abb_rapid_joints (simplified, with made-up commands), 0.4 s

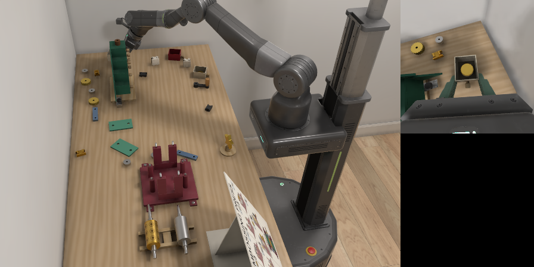R joints 46 77 29 25 45 -45, 656 -598 49, 56 -14 -82, -24 -97 0, 49. Torso joints 487. Base. Camera 627 1134 1097, -15 -73 -67, -98 19 2
MoveAbsJ [45.6,77.5,28.9,25.0,45.4,-45.1], v10, fine, tool0;
g_MoveTo 49.2;
Set_torso [487.5];
Set_base [0.0,0.0,0.0];

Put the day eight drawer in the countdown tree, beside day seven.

MoveAbsJ [48.3,67.7,38.6,30.6,49.9,-57.3], v200, fine, tool0;
g_MoveTo 46.0;
Set_base [0.0,-0.1,0.0];
